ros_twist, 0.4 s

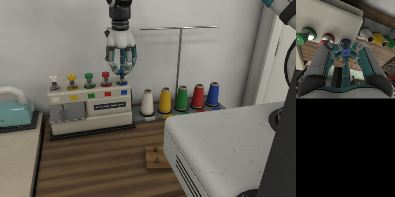R 680 196 229, 0 0 -100, -57 -82 0, 21, tips 0 -19 146, 17 -6 146, 11 15 146, -11 15 146, -17 -6 146. Base. Camera -156 340 524, 86 -26 -44, -28 -96 2

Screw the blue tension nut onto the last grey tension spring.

twist: {linear: {x: 0.000, y: -0.002, z: 0.002}, angular: {x: -0.01, y: -0.02, z: -1.02}}
gripper: {position: 0.020}
thumb: {thumb_x: 0.000, thumb_y: -0.023, thumb_z: 0.010}
index: {index_x: 0.029, index_y: -0.011, index_z: 0.015}
middle: {middle_x: 0.015, middle_y: 0.027, middle_z: 0.015}
ring: {ring_x: -0.014, ring_y: 0.025, ring_z: 0.011}
little: {little_x: -0.026, little_y: -0.010, little_z: 0.011}
cmd_vel: {linear: {x: 0.000, y: 0.000}, angular: {z: 0.000}}
